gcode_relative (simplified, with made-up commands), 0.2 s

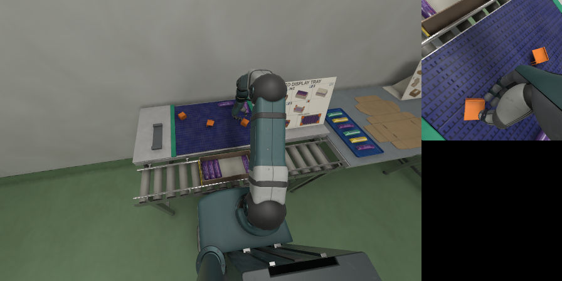R 623 -121 938, 7 -59 -80, -14 79 -59, 18, tips 15 30 124, 21 63 125, 4 63 125. Base. Head -7 56. Camera 10 164 1610, 56 -7 -83, -12 -99 0

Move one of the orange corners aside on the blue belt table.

G91 G1 X0.1 Y-0.7 Z-6.8 A0.1 B-1.5 C-1.3 S18.2
